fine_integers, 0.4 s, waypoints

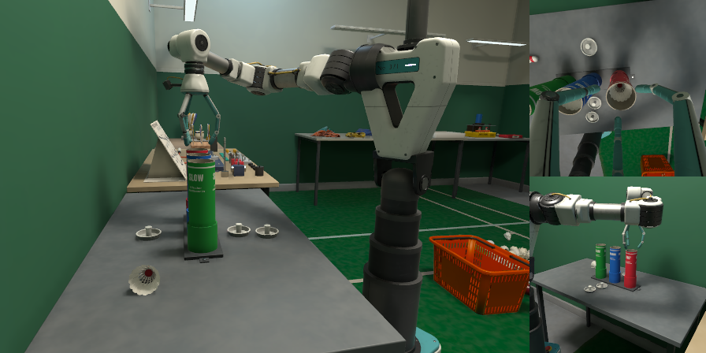R 385 -490 267, 0 0 -100, -87 -50 0, 78, tips 0 -45 199, 39 23 199, -39 23 199. Base. Camera 876 489 374, -61 -77 -20, -79 62 2
38536,-48962,26734,-27191,15734,-21,7752,0,-4546,19901,3891,2274,19929,-3873,2282,19922,0,0,0

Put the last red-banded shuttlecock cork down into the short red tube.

50056,-35971,28818,-26993,18512,-617,7773,0,-4571,19903,3918,2301,19932,-3865,2271,19921,-4,-18,-1
